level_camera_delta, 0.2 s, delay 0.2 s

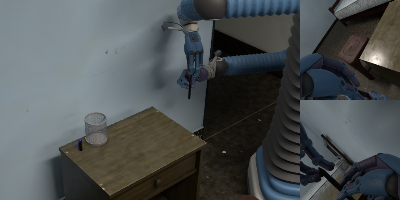R 187 977 1658, -17 -1 -98, -98 0 17, 6, tips 15 32 144, 25 53 142, 6 53 142, -10 36 58. L 182 911 1660, 3 100 -3, -26 4 96, 16, tips 14 -27 144, 23 -58 142, 6 -58 142, -8 -32 71. Camera 1560, 1 54 84, 100 -2 0

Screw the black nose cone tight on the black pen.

R500500500500500500494t502515499i497491496m500492496r500500500 L497500499499440502501t500500500i500500500m500500500r500500500
